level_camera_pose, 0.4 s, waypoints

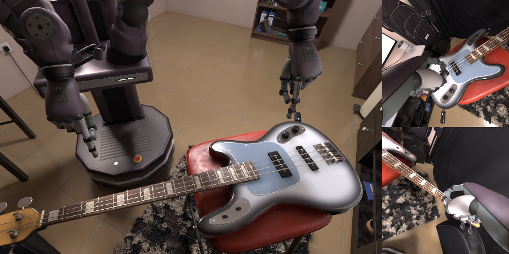R -275 423 378, -3 99 10, 24 10 -96, 0, tips 35 89 105, 30 118 140, 5 32 67, -9 30 61, -22 30 57. L 263 391 492, -5 98 18, -26 -19 95, 0, tips 34 -89 106, 30 -118 140, 5 -32 67, -9 -29 61, -22 -31 56. Camera 1276, 0 74 68, 100 1 0
R431606345497599510524510404000t500500500i500500500m500500500r500500500l500500500 L566598373495598518474481595000t500500500i500500500m500500500r500500500l500500500

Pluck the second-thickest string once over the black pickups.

done
